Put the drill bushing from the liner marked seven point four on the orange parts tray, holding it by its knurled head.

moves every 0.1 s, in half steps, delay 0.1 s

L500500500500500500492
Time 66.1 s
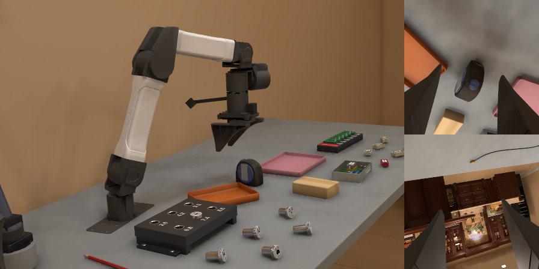C512 R427596423581556482524497597075 L506600646499600499544501590075

L498498488
L494496468502498498486
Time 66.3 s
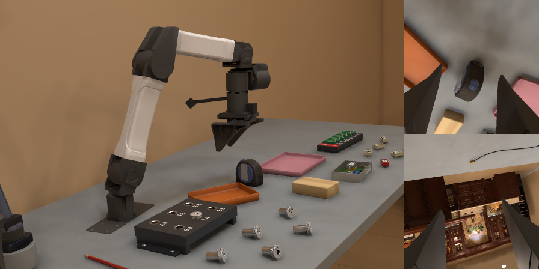C512 R427596423581556482524497597075 L506600646500600499544501590067

L488490438502494496500
L486482406504494492492
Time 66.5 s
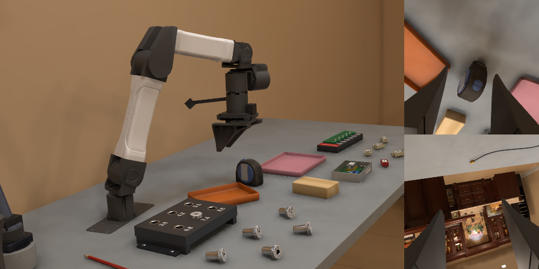C512 R427596423581556482524497597075 L506600643500600500543500590059

L484476386506494490500
L480476374506496486500
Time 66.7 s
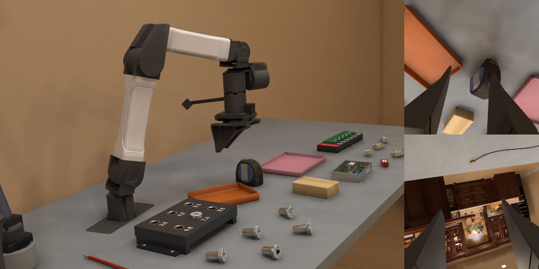C512 R427596423581556482524497597075 L505598634502600501542498591051

L476482370504498484500
L470486368504502482500
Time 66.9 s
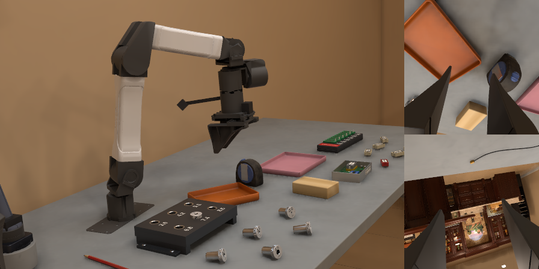C512 R427596423581556482524497597075 L503596623507600502541495591051

L468492370502508480500
L468496374500512476500
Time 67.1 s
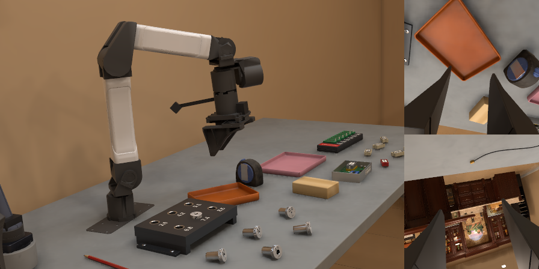C512 R427596423581556482524497597075 L501595612512599503541492591051

L470500382496514476500
L470502384494518476500
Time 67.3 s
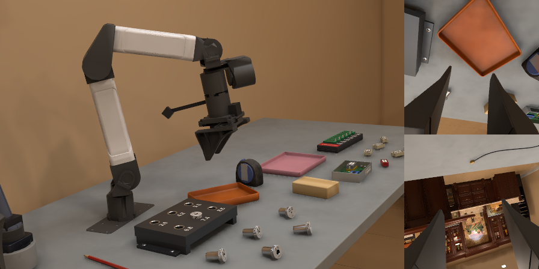C512 R427596423581556482524497597075 L498595601519598502544490589051

L470502380490520480500
L468502374488522484500
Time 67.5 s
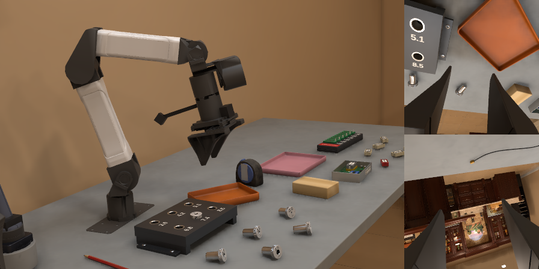C512 R427596423581556482524497597075 L496595591526597498548489587051

L468506374486522490500
L466514376486520496500
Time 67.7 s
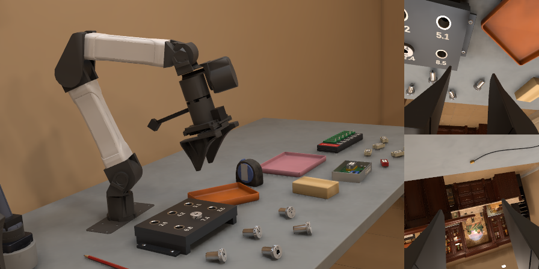C512 R427596423581556482524497597075 L493595580530595492553490584051

L468522386488516502500
L472524398490512506500
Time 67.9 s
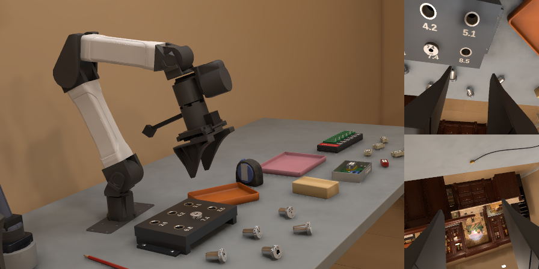C512 R427596423581556482524497597075 L490596569530594486558493581051

L478524418494506510500
L484524438496502510500
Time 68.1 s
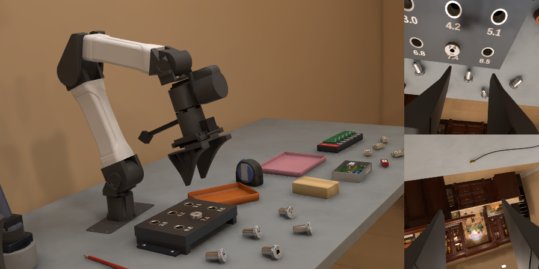C512 R427596423581556482524497597075 L488598560528594482561497579051

L490518460
hold
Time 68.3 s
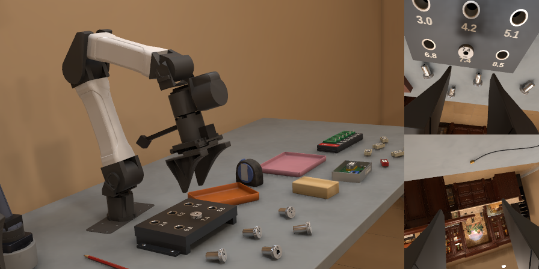C512 R427596423581556482524497597075 L487600556525595482561500579051

hold
L500502496
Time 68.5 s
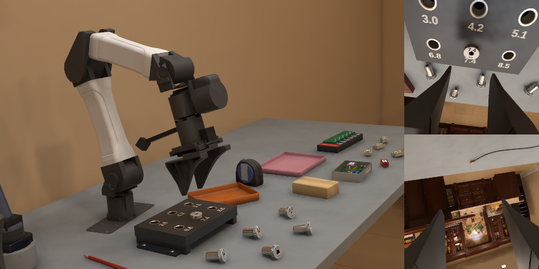C512 R427596423581556482524497597075 L486600554524595481561500579051

hold
L500512498
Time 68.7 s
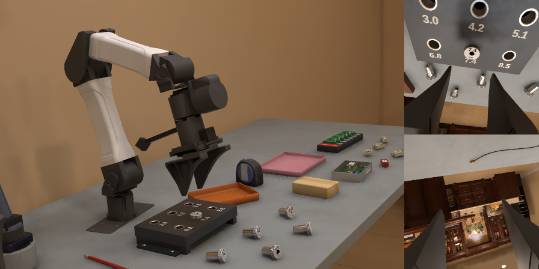C512 R427596423581556482524497597075 L486601554524595481561500579051

L500528498500500498500
L500546498
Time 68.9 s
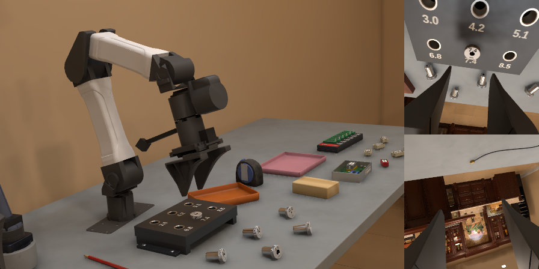C512 R427596423581556482524497597075 L487601554524595481561500579051

L500554498500500496497
L502552496
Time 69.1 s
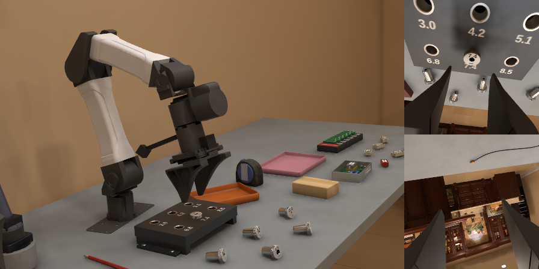C512 R427596423581556482524497597075 L486605554525595481561500579051

L504546494498500496496
L504536494
